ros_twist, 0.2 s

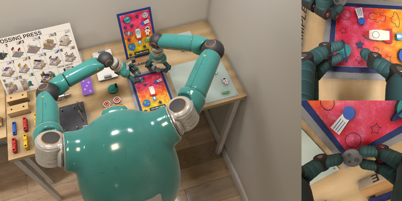R 500 -272 36, 1 0 -100, 50 87 0, 22, tips 0 -21 129, 12 18 130, -12 19 130. L 471 -155 70, 1 -58 -81, -100 -1 -1, 26, tips 0 22 145, 12 -21 146, -12 -22 147. Base. Camera -483 -23 1381, 52 -10 -85, -26 -96 -4

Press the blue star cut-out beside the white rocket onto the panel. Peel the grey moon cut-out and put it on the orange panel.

right_twist: {linear: {x: 0.000, y: 0.000, z: 0.000}, angular: {x: 0.00, y: 0.00, z: 0.00}}
right_gripper: {position: 0.008}
right_thumb: {thumb_x: 0.000, thumb_y: 0.000, thumb_z: 0.000}
right_index: {index_x: 0.000, index_y: 0.000, index_z: 0.000}
right_middle: {middle_x: 0.000, middle_y: 0.000, middle_z: 0.000}
left_twist: {linear: {x: 0.000, y: 0.000, z: 0.000}, angular: {x: 0.00, y: 0.00, z: 0.00}}
left_gripper: {position: 0.027}
left_thumb: {thumb_x: 0.000, thumb_y: 0.000, thumb_z: 0.000}
left_index: {index_x: 0.000, index_y: 0.000, index_z: 0.000}
left_middle: {middle_x: 0.000, middle_y: 0.000, middle_z: 0.000}
cmd_vel: {linear: {x: 0.000, y: 0.000}, angular: {z: 0.00}}
